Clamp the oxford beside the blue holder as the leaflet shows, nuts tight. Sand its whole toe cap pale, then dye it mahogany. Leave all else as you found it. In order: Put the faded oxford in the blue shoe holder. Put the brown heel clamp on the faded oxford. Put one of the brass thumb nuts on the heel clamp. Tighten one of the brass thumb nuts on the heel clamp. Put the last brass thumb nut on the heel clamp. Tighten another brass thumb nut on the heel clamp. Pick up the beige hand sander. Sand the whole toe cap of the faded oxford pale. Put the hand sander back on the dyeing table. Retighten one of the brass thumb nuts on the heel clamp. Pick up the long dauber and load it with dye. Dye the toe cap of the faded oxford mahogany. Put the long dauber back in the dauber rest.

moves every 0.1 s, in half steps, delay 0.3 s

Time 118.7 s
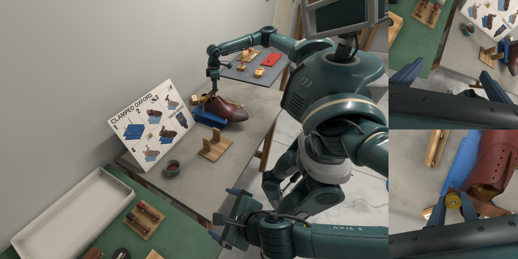C542 R518656516500600500502500400028e590595534 L508640322457569559548463579110e599573275

R500500500500614500500
R500500500500618500500
R500500500500618500500
R500500500500618500500e500496500 Le500500502
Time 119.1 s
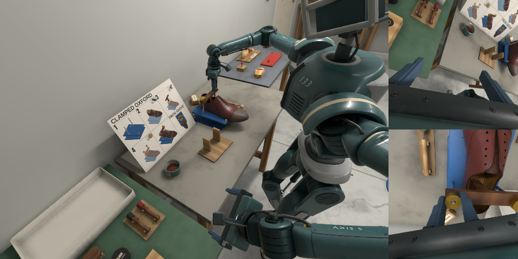C542 R518656516500600500457500410028e590595534 L508639322458569559548463579110e599573275

R500500502500618500500
R500500502500618500500
R500500502500620500500
R500500500500620500500
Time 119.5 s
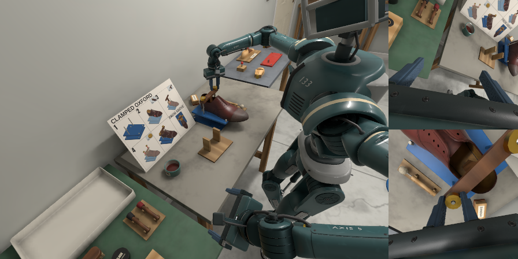C542 R518656515500600501403500476028e590595534 L508640322457569559548463579110e599573275

R500500500500620500500e500496502
R500500500500618500500 Le502504498
R502500500500620500500
R502500500500620500500e502500502
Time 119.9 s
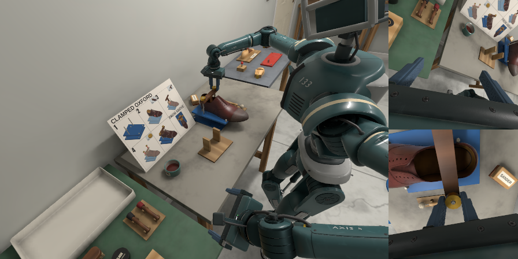C542 R518656516500600501427500568028e590595534 L508640322458569559548463579110e599573275

R502500500500618500500
R502500500500618500500
R500500500500620500500e500498502
R500500500500620500500
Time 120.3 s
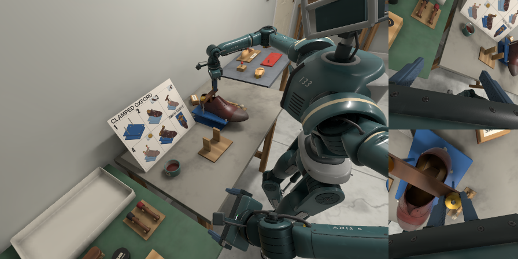C542 R518656516500600500496500600028e590595534 L508640322457569559548463579110e599573275

R502500500500618500500
R502500500500618500500
R500500500500618500500e500496500 Le500500502
R500500500500620500500
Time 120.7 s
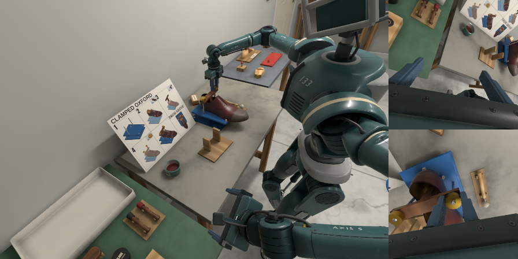C542 R518656516500600500575500566028e590595534 L508640322457569559548463579110e599573275

R500500500500618500500
R500500500500618500500
R500500500500620500500
R500500500500610500500e500498500
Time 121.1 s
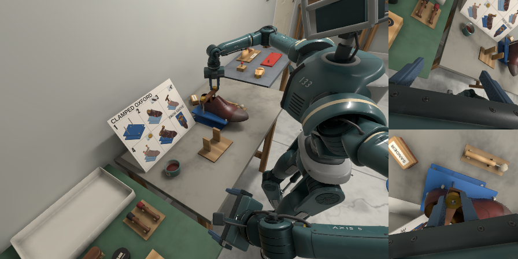C542 R518656516500600500599500484028e590594534 L508640322457569559548463579110e599573275

R500500500500570500500
R500500500500526500512
hold
hold
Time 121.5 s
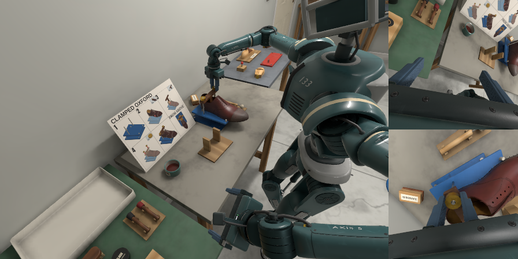C542 R518656516500600500553500415028e590595534 L508640322458569559548463579110e599573275

hold
R500500500500492500500
R500500500500450500500
R500500500500406500500
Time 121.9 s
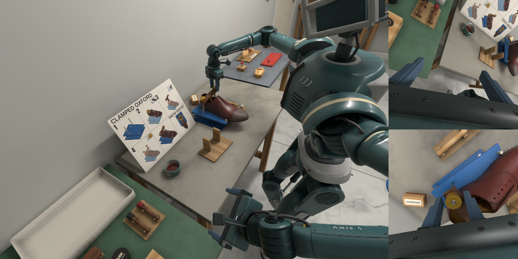C542 R518656516500600500552500414040e590595534 L508640322458569559548463579110e599573275

R500502500500386500500e500496500 Le500500502
R500500500500384500500
R500498500500382500500
R500500500500382500500
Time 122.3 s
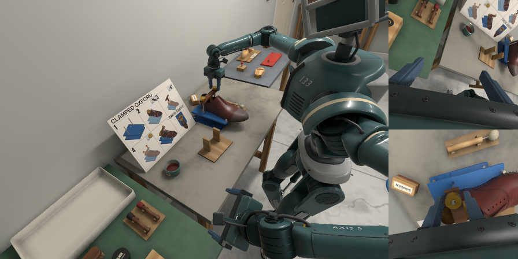C542 R518657516500600500585500447040e590595534 L508640322457569559548463579110e599573275

R500502500500382500500
R500500500500382500500e502496498
R500500500500380500500 Le502506498
R500500500500382502500
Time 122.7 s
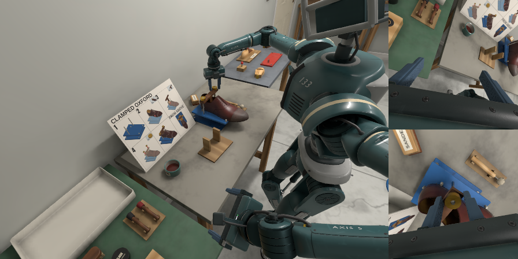C542 R518656516500600500595500532040e590595534 L508640322457569559548463579110e599573275

R500500500500382500500
R500500500500382500500
R500500500500380500500e500498498
R500500500500382500500
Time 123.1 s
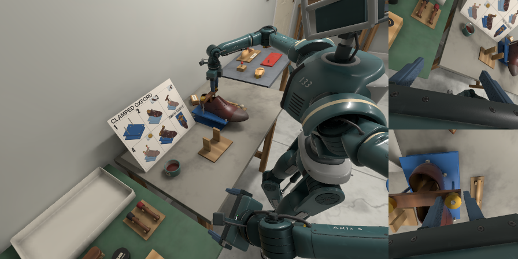C542 R518656516500600500536500593040e590595534 L508640322457569559548463579110e599573275

R500500500500382500500
R500500500500382500500
R500500500500382500500e502498502
R500500500500382500500
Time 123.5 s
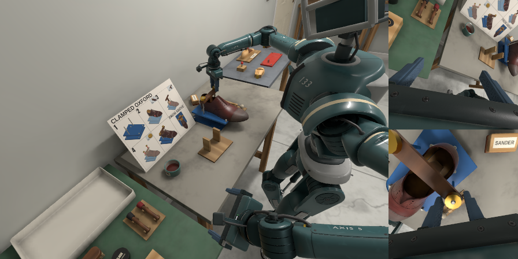C542 R518656516500600500450500586040e590595534 L508640322457569559548463579110e599573275

R500500500500382500500
R500502500500382500500
R500500500500382500500e500494500 Le502500500
R500500500500380500500
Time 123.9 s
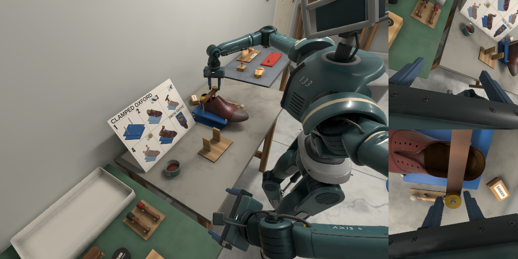C542 R518656516500600501400500504040e590595534 L508640322458569559548463579110e599573275

R500500500500382500500
R500500500500382498500
R500500500500382498500
R500500500500390500500
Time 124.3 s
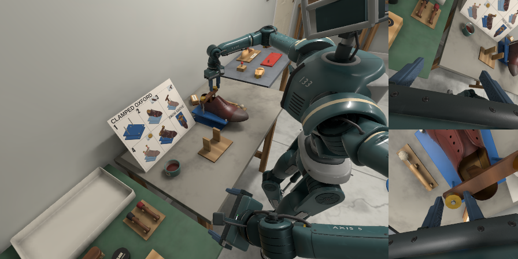C542 R518656516500600500433500426040e590595534 L508640322457569559548463579110e599573275

R500500500500432500500
R500500500500476500500
hold
hold
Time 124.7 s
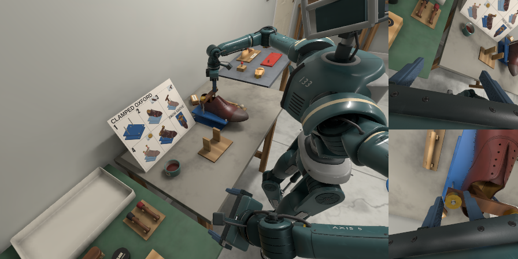C542 R518656516500600500498500400040e590595534 L508640322458569559548463579110e599573275

R500500500500500500460
hold
hold
hold
R500500500500508500500
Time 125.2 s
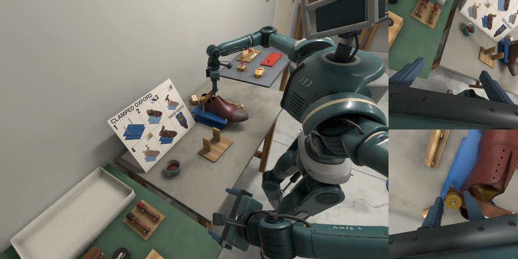C542 R518656516500600500502500400037e590595534 L508640322457569559548463579110e599573275

R500500500500546500500e500494502
R500500500500586500500
R500500500500604500500
R500500500500610500500
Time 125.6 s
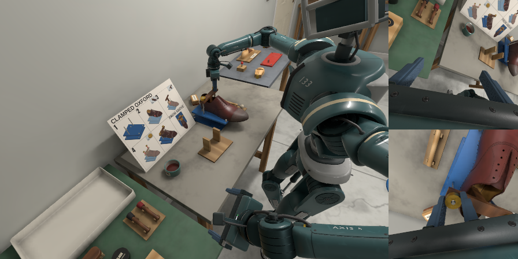C542 R518656516500600500495500400028e590595534 L508640322457569559548463579110e599573275

R500500500500612500500
R500500500500608500500e500496502
R500500500500608500500
R500500500500610500500
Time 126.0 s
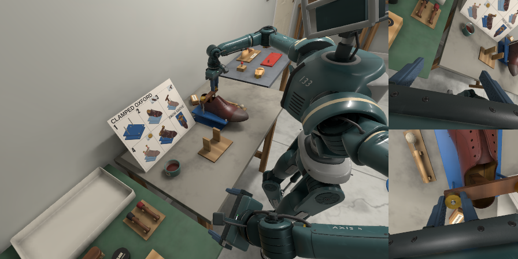C542 R518657516500600500426500432028e590595534 L508640322458569559548463579110e599573275

R500500500500610500500
R500502500500610500500e500496500 Le500500502
R500502500500610500500
R500502500500610500500
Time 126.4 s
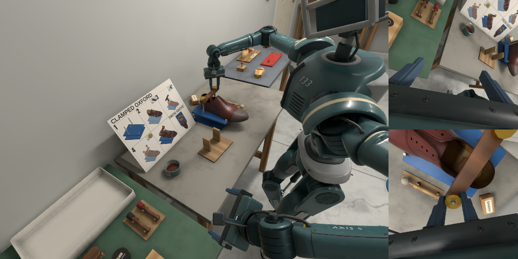C542 R518657516500600500400500497028e590595534 L508640322457569559548463579110e599573275

R500502500500610500500
R500502500500610500500
R500502500500610500500
R500502500500610500500e500496502
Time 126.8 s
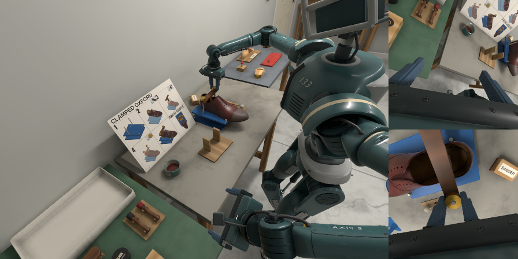C542 R518657516500600500430500571028e590595534 L508640322458569559548463579110e599573275

R500502500500610500500 Le502506498
R500502500500610500500
R500502500500610500500e500500502
R500502500500604500500
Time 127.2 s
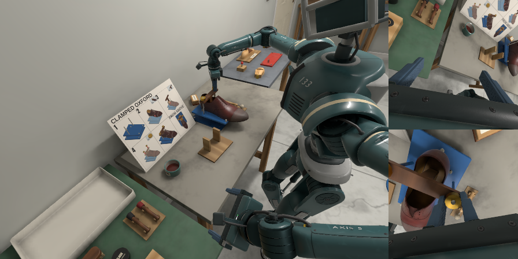C542 R518657516500600500504500600028e590595534 L508640322458569559548463579110e599572275

R500502500500568500500
hold
hold
hold
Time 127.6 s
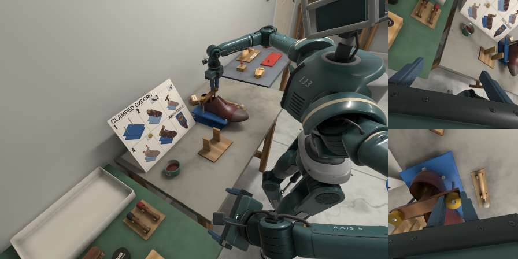C542 R518657516500600500573500568028e590595534 L508639322457569559548463579110e599573275

R500502500500536498500
R500502500500560498500
R500502502500546500500
R500502502
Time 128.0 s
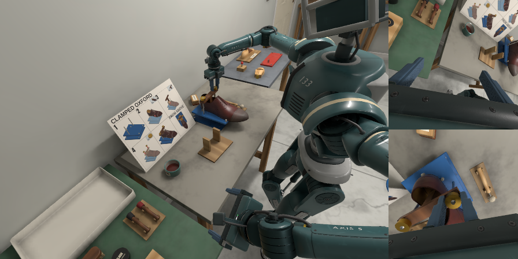C542 R518657516500600500580500560028e590595534 L508640322457569559548463579110e599573275

R500502502500506500500
hold
R500502500500502500513
hold
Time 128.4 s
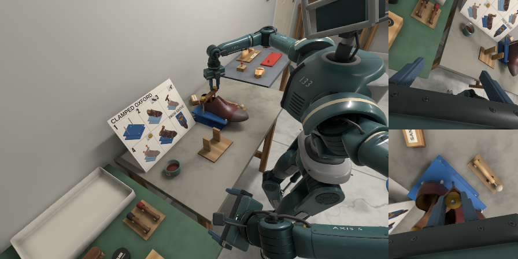C542 R518657516500600500593500536029e590595534 L508640322457569559548463579110e599573275

hold
hold
hold
hold
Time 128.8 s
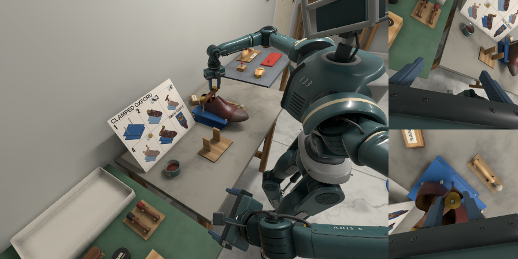C542 R518657516500600500594500535042e590595534 L508640322457569559548463579110e599573275

R498482500
R496462497500496500500
R488462484500484500500e485480494
R478476469500468500500
R468488455502454500500
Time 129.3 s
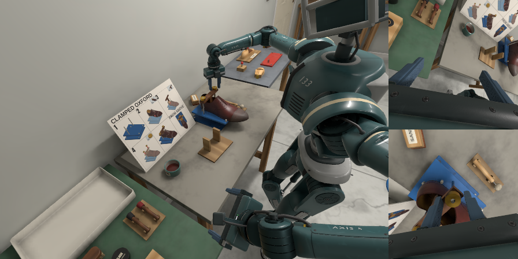C542 R517654516500600500594500535042e590595534 L508640322457569559548463579110e599573275

R461496446502444500500
R456498441500438500500
R456498439500438500500
R461498444500444500500
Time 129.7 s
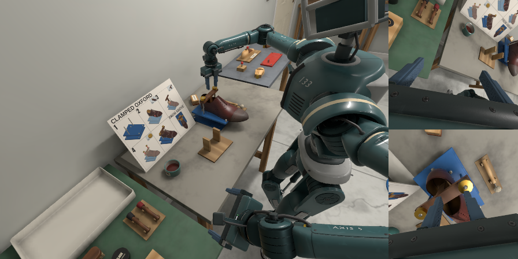C542 R512649508500600501581500559042e585592532 L508640322457569559548463579110e599573275

R466498453500452500500
R474500466500464500500
R481500475500474502500
R488500484500484502500
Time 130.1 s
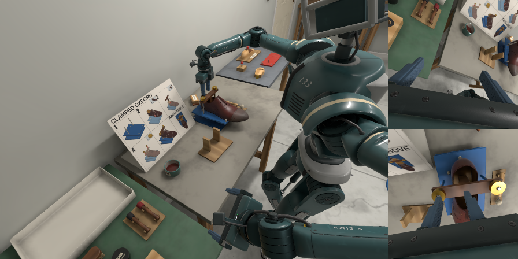C542 R502649494500600501544499590042e571592524 L508640322457569559548463579110e599573275

R493500493500492500500
R498500498
hold
hold
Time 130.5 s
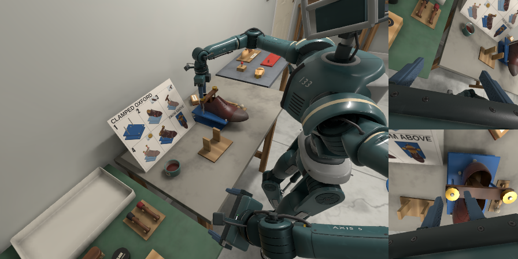C542 R500649490499600501532500595042e568592522 L508640322457569559548463579110e599573275

hold
R498512500
R498526500
R500528500
R500522500500500502500
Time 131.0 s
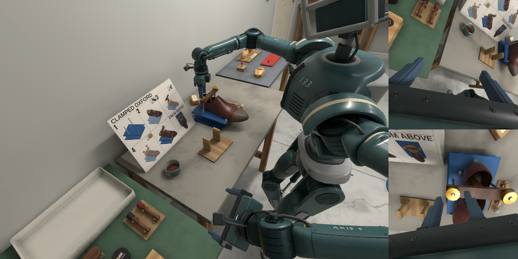C542 R499649490500600501531499595042e567592522 L508640322457569559548463579110e599573275

R500518500
R500514500
R498508500
hold
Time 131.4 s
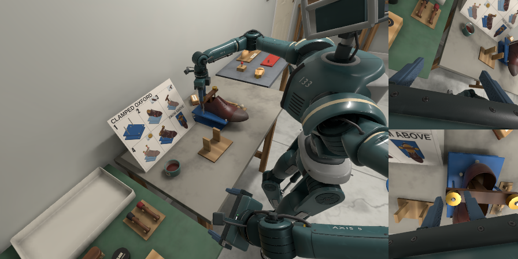C542 R499654490499600501531500595042e567594522 L508640322457569559548463579110e599573275

hold
hold
R502500500500500500460
R500500500500500500460
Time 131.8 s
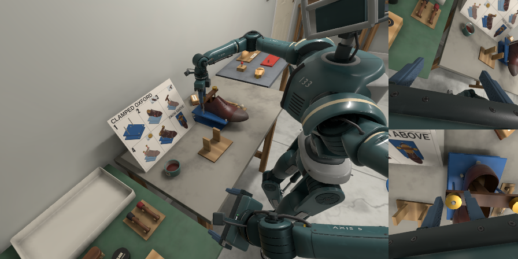C542 R499656490499600501531500595042e567595522 L508640322457569559548463579110e599573275

R500500500500500500462
hold
hold
hold
R500500500500526500500
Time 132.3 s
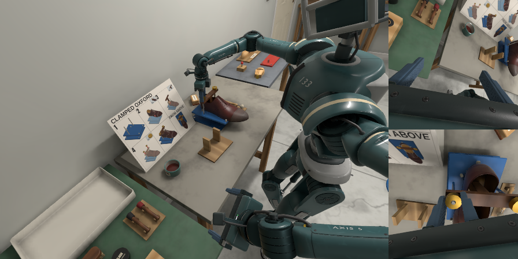C542 R499656490499600501531500595029e567595522 L508640322457569559548463579110e599573275

R500500500500572500500e498496500
R500500500498608500500
R500500500498620500500
R500500500498620500500
R498500500500620500500e498496500
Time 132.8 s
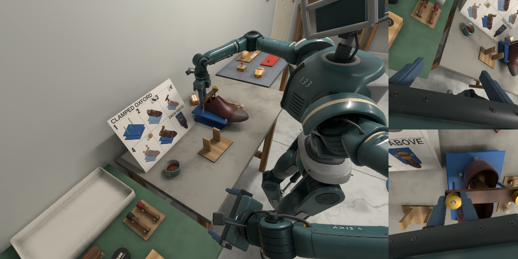C542 R499656490499600501552500586029e567595522 L508640322457569559548463579110e599573275

R498500500500594500500
R498500498500548500500
hold
hold
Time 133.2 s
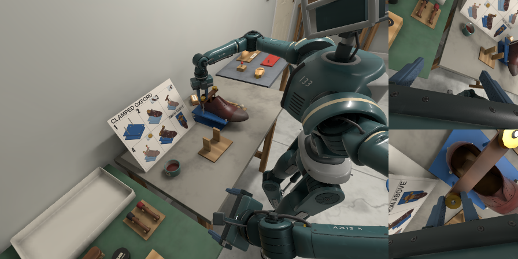C542 R499656491499600501599500515029e567595522 L508640322457569559548463579110e599573275

R498500500500502502513
hold
R500500500500502500500
hold
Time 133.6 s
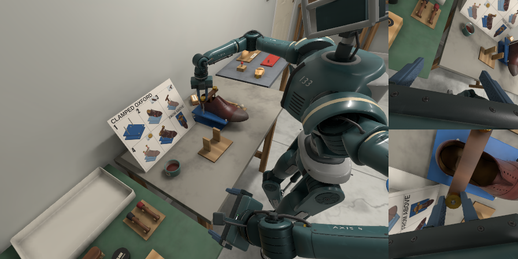C542 R499656490500600501600500495029e567595522 L508640322457569559548463579110e599573275

hold
hold
R500482500
R499466506500498500513
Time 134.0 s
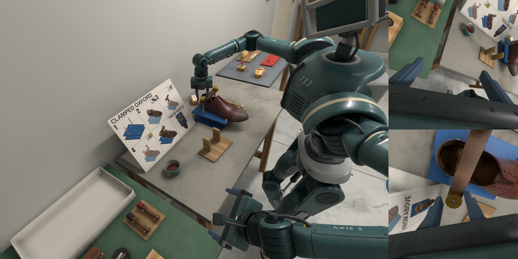C542 R499656490499600501600501494042e567595522 L508640322457569559548463579110e599573275

R492460531506496501500
R483464560514494502522
R478480588518490503500
R473496603520488503509
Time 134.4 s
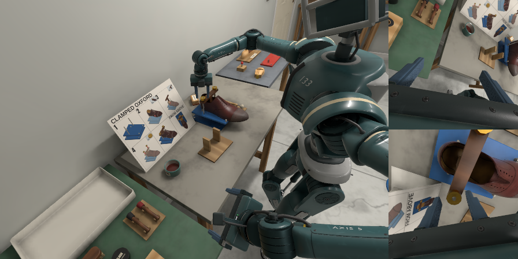C542 R499651492499600501600501495052e567593522 L508640322457569559548463579110e599573275

R473504609522488503500
R471508609524486503500
R474528601526486504500
R475550593526486502500
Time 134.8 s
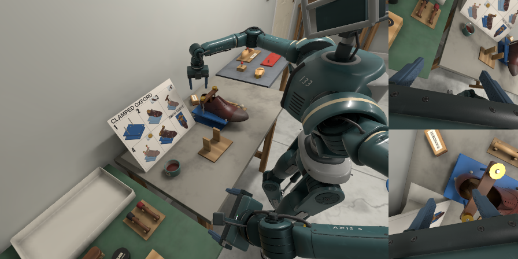C542 R493648514496599516600503504072e568591522 L508640322457569559548463579110e599573275

R478570584526486502500
R480578572524488501500
R484574558522490501500e484530486
R485562546518490501500e482522483
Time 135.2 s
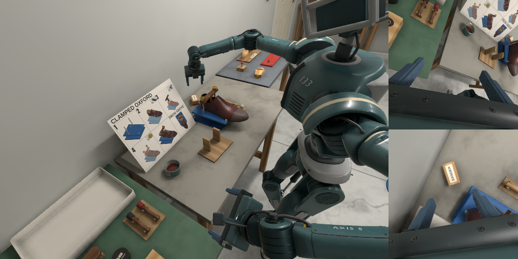C542 R488655533493595531599503513072e567593522 L508640322457569559548463579110e599573275

R490544531512494502500e490520488
R494524517506496501500
R499514508504498501500
hold
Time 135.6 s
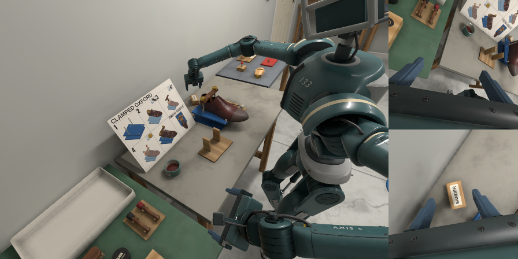C542 R485670545490589544598500521072e563600518 L508639322457569559548463579110e599573275

hold
hold
R500518500
R500538500
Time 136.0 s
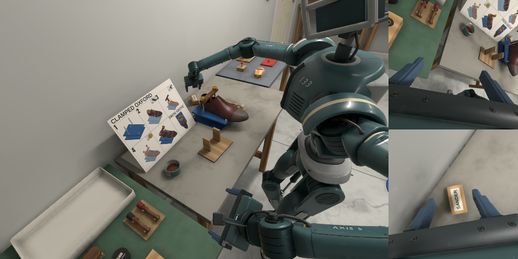C542 R485672546489588546598500522072e562601517 L508640322457569559548463579110e599573275

R502556498
R502564498
R502558500
R500542500
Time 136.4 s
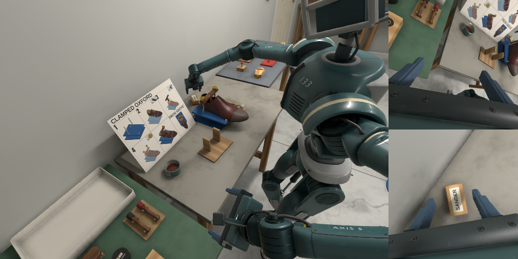C542 R485677546489588546598500522072e562604517 L508640322457569559548463579110e599573275

R500530500
R500522498
R500514500
R500504500
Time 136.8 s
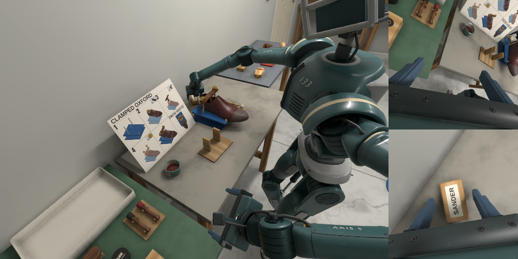C542 R485689546490588546598500522072e560610513 L508640322457569559548463579110e599573275

hold
R500498500500502500460
R500500502500502498460
R500500500500500500460
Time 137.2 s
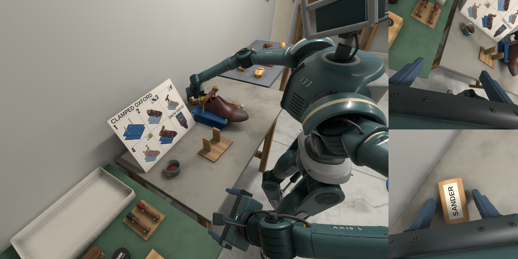C542 R485691546489588546598500522072e559612512 L508640322457569559548463579110e599573275

R500500498500500500460
R500500500500500500460
R500500500500500500460
R500500500500500500490
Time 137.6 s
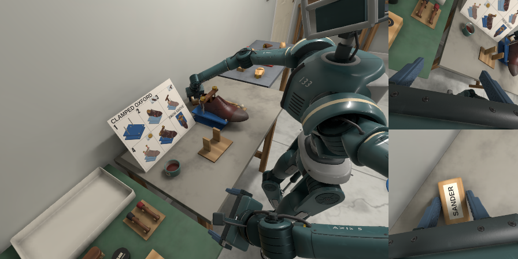C542 R485691546490588546598500522047e559612512 L508640322457569559548463579110e599573275

R500500500500500500490
R500500500500500500490
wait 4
R500482500
R500462500
R500436502
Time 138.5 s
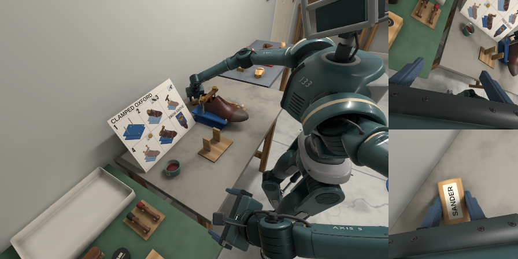C542 R485691546490588546598500521043e559612512 L508640322457569559548463579110e599573275

R500420500
R500408500
R500410500
R500418500
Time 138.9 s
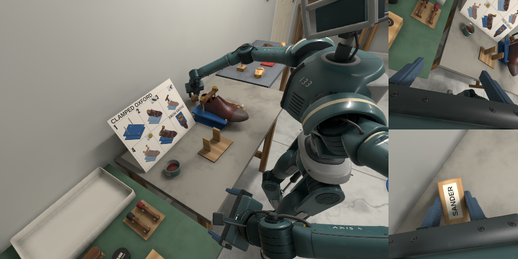C542 R485678546490588547598500521043e561605516 L508640322457569559548463579110e599573275

R500434500
R500458500
R500478500
hold
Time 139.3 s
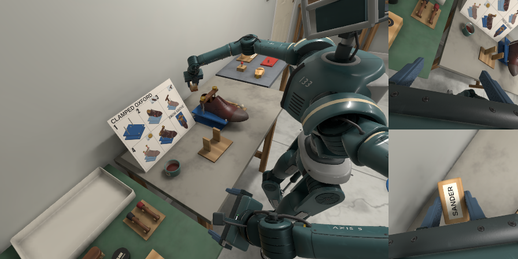C542 R485663546490588546598500521043e564598519 L508640322457569559548463579110e599573275

hold
hold
B499502498
B497506493
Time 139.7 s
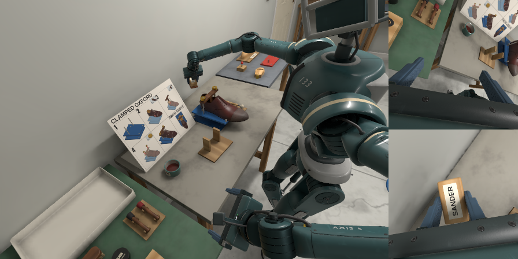C542 R485658546490588546598500521043e564596520 L508640322457569559548463579110e599573275

B494511486
B490517479
B487523472
B485528466
B483531462
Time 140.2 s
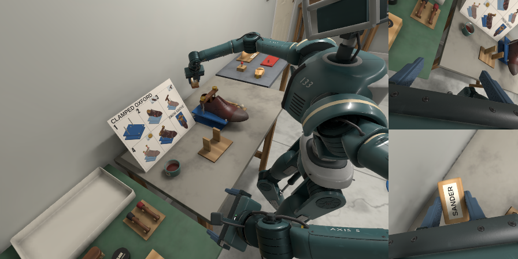C542 R489659546491588546598500519043e567596518 L507640322459569559550463578110e597573273

B481534459
B481535457
B481536456
B481536456
